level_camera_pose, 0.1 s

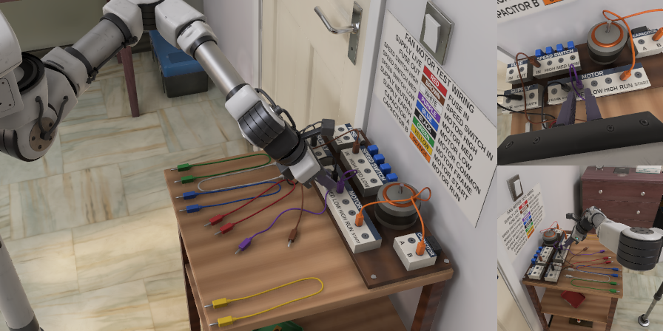R 151 899 938, 59 78 19, 30 0 -95, 17. Base. Camera 1802, 0 68 74, 100 1 0
R538725485559578519530500405017 B500500500

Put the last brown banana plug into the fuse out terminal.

R533719482542588520544500410017
